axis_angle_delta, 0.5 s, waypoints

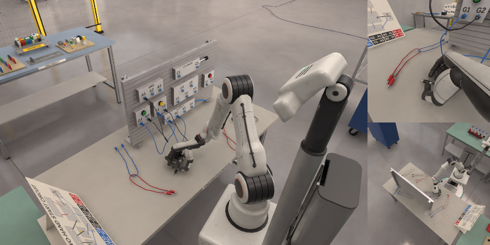R 484 -135 14, -7 55 -83, 99 13 0, 10, tips 24 44 155, 25 90 156, 9 62 105, -14 57 94, -30 55 84. Base. Camera -31 654 1093, 40 -67 -63, -85 -52 1

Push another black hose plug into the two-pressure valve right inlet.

position: 0.0 0.1 -1.5; rotation: 0.04 -0.92 -0.38 0.2; gripper: 1.0; thumb: 0.0 0.0 0.0; index: 0.0 0.0 0.0; middle: 0.0 -0.1 0.0; ring: 0.0 -0.1 -0.1; little: 0.0 0.0 0.0
base: 0.0 0.0 0.0
